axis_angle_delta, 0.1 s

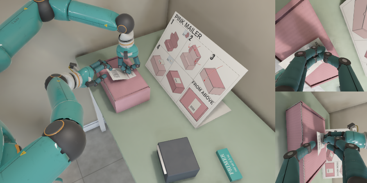R 429 380 134, 71 56 -44, 45 13 89, 29, tips 0 -23 145, 12 23 147, -12 23 147. L 533 408 95, 3 -1 -100, 95 -32 3, 0, tips 0 0 138, 12 3 140, -12 3 141. Base. Camera 441 -262 763, 12 62 -77, 98 -20 -1

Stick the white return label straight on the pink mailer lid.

right position: 0.3 0.1 -0.2; rotation: -0.33 0.94 -0.06 0.3; gripper: 2.9; thumb: 0.0 -0.1 0.1; index: 0.0 0.0 0.0; middle: 0.0 0.0 0.0
left position: 0.1 0.1 -1.3; rotation: -0.07 1.00 -0.05 0.7; thumb: 0.0 -2.1 -1.3; index: 0.0 1.5 -0.7; middle: 0.0 1.6 -0.7
base: 0.0 0.0 0.0
